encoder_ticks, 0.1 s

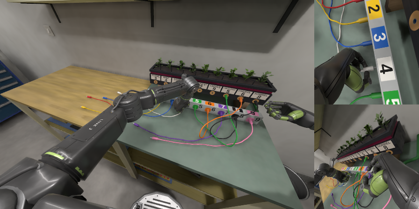R joints 33 61 -14 64 135 -73 5, 518 -400 168, -3 98 -21, 100 3 -1, 9, tips 17 30 106, 18 65 108, 6 43 74, -9 40 66, -21 39 59. L joints 81 -5 -81 49 63 -89 159, 611 -59 30, 32 -49 -81, 9 -83 54, 2, tips 17 -35 106, 19 -58 107, 7 -45 63, -10 -43 56, -22 -42 51. Torso joints 389. Base. Camera 104 13 504, 72 15 -68, 20 -98 0
2428,2743,1887,2774,3588,1222,2103,9,17,30,106,18,65,108,6,43,74,-9,40,66,-21,39,59,2968,1990,1126,2606,2770,1032,3852,2,17,-35,106,19,-58,107,7,-45,63,-10,-43,56,-22,-42,51,389,0,0,2048

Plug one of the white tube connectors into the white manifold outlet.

2429,2743,1887,2773,3588,1222,2103,9,17,30,106,17,64,108,6,43,74,-10,40,65,-22,39,59,2968,1988,1126,2601,2770,1034,3849,0,22,-60,90,24,-36,92,7,-44,64,-10,-43,57,-21,-42,52,389,0,0,2048
